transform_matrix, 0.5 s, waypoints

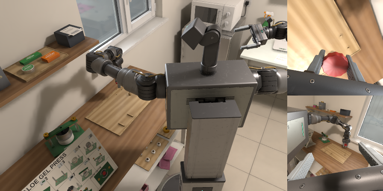R 375 -235 556, -4 99 -15, 92 10 38, 110. L 557 496 141, 13 7 -99, 98 17 14, 49. Base. Camera -723 218 1156, 74 6 -66, 2 -100 -7
right matrix: -0.387 0.921 -0.041 0.375 0.123 0.095 0.988 -0.235 0.914 0.377 -0.151 0.556; gripper: 0.110
left matrix: -0.181 0.975 0.126 0.557 0.982 0.173 0.074 0.496 0.051 0.137 -0.989 0.141; gripper: 0.049
base: 0.000 0.000 0.000

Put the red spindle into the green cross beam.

right matrix: -0.387 0.921 -0.041 0.374 0.124 0.096 0.988 -0.235 0.914 0.377 -0.151 0.556
left matrix: -0.812 0.475 0.338 0.509 0.554 0.809 0.196 0.626 -0.180 0.347 -0.921 0.157; gripper: 0.044
